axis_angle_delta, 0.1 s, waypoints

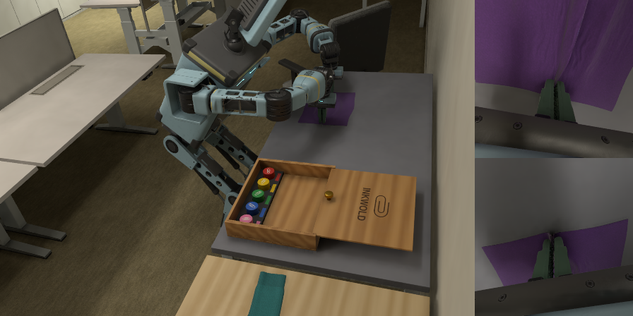R 464 112 14, -1 0 -100, -98 -19 1, 4. L 415 367 13, 1 1 -100, -98 -18 -1, 3. Base. Camera 1036 -1446 1017, -45 68 -57, 87 47 -13

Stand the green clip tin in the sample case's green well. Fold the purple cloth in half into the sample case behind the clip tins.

right position: 0.1 -0.1 0.1; rotation: -0.68 -0.64 -0.36 0.7; gripper: 0.6
left position: 0.0 0.1 0.0; rotation: -0.40 0.28 -0.87 0.2; gripper: 0.6
base: 0.0 0.0 0.0
